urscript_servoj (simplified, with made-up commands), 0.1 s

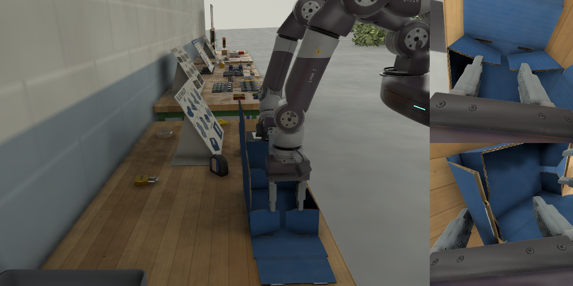R joints 7 54 25 84 69 42 -70, 473 -102 100, 6 62 -78, -1 79 62, 94. L joints -8 55 17 88 0 21 -82, 474 132 82, -1 0 -100, 100 0 -1, 55. Torso joints 815. Base. Camera 629 848 505, 1 -94 -34, -100 0 -4
right: servoj([0.1239, 0.9487, 0.4386, 1.4672, 1.2110, 0.7246, -1.2181])
right: rq_move(0)
left: servoj([-0.1368, 0.9579, 0.2887, 1.5393, -0.0083, 0.3623, -1.4294])
left: rq_move(105)
set_torso([0.815])
set_base([0.000, 0.000, 0.0000])

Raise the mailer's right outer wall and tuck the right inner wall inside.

right: servoj([0.1712, 0.9896, 0.4235, 1.4363, 1.1497, 0.7404, -1.2012])
left: servoj([-0.1326, 0.9765, 0.2886, 1.5250, -0.0054, 0.3623, -1.4342])
left: rq_move(102)
set_base([0.000, 0.000, -0.0003])
